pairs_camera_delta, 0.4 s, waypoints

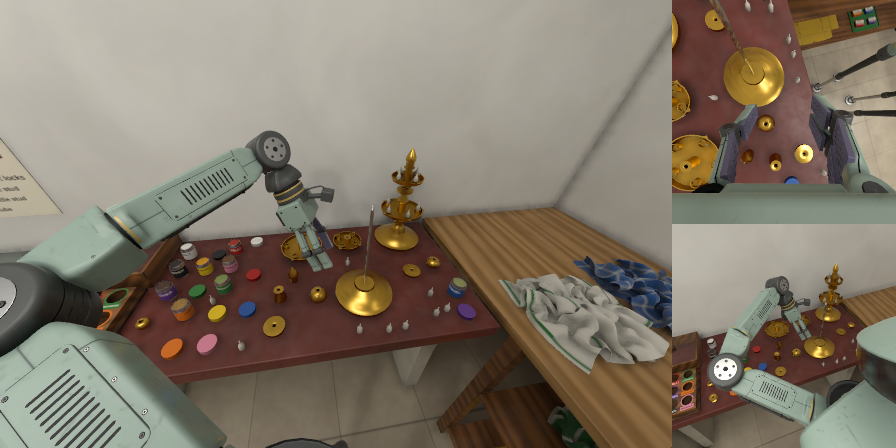R -28 66 523, 42 82 39, -14 49 -86, 67. Base. Camera 566, 0 -82 -58

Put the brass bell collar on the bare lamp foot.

position x=-19 y=+17 z=+57 rotation rx=-1.4 ry=-14.9 rz=-23.7 | base forward=+0 left=+0 turn_left=+0.0
